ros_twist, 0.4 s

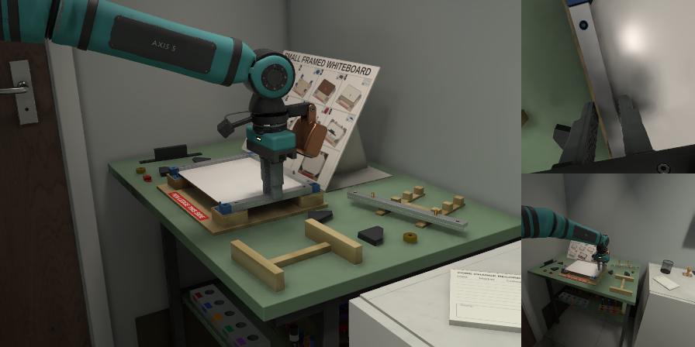R 678 -198 853, 0 0 -100, 10 100 0, 22. Base. Camera 58 -1116 1258, 52 80 -32, 83 -56 -5

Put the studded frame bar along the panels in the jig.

twist: {linear: {x: 0.010, y: -0.011, z: 0.054}, angular: {x: 0.00, y: 0.00, z: -0.12}}
gripper: {position: 0.024}
cmd_vel: {linear: {x: 0.000, y: 0.000}, angular: {z: 0.000}}
